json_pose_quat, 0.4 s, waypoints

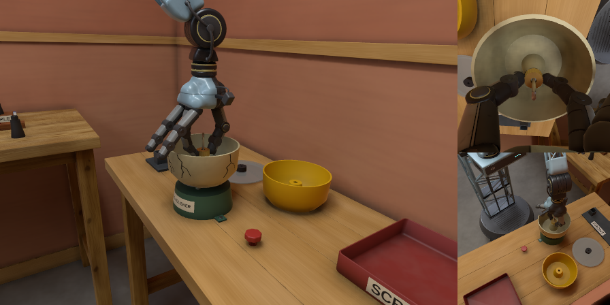R 700 0 162, -1 1 -100, -99 11 1, 27, tips 0 -27 177, 30 126 155, 0 23 180, -30 126 155. Camera 225 -577 420, 66 67 -34, 72 -69 3
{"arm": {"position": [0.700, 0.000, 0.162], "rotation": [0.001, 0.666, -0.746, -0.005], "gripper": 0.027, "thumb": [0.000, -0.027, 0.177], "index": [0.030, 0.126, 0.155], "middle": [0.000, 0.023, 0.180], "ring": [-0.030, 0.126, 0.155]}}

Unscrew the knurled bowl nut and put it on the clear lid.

{"arm": {"position": [0.701, 0.000, 0.161], "rotation": [0.001, 0.666, -0.746, -0.004], "gripper": 0.011, "thumb": [0.000, -0.015, 0.173], "middle": [0.000, 0.005, 0.174], "ring": [-0.030, 0.126, 0.156]}}
